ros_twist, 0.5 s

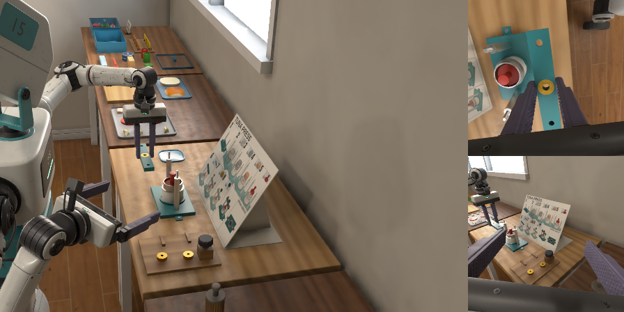R 346 -249 1255, 56 80 -23, 77 -60 -21, 128. L 389 360 1057, 0 -1 -100, -99 -15 0, 32. Base. Camera 368 -1322 1926, 16 87 -46, 99 -15 6

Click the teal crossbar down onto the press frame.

right_twist: {linear: {x: 0.000, y: 0.000, z: 0.000}, angular: {x: 0.00, y: 0.00, z: 0.00}}
right_gripper: {position: 0.128}
left_twist: {linear: {x: 0.061, y: 0.010, z: -0.002}, angular: {x: 0.00, y: 0.00, z: -0.02}}
left_gripper: {position: 0.000}
cmd_vel: {linear: {x: 0.000, y: 0.000}, angular: {z: 0.000}}
